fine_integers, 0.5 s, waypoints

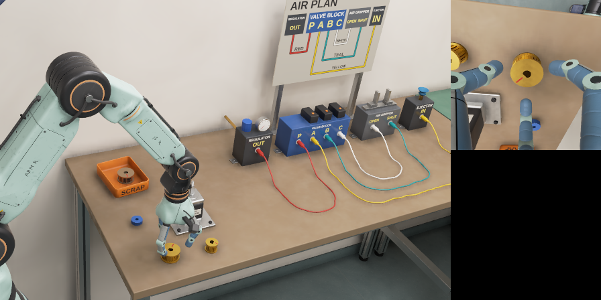R 432 23 925, 1 0 -100, -90 43 0, 65, tips 0 -40 147, 35 20 147, -35 20 147. Base. Camera -137 -1049 2031, 45 70 -55, 87 -48 11
43151,2273,92518,-16787,26472,19,6500,0,-4041,14669,3480,2039,14683,-3522,2049,14689,0,0,0

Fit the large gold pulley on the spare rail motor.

42915,2594,89557,-16772,26477,16,4868,0,-3025,14524,2468,1438,14489,-2511,1450,14495,3,-2,0
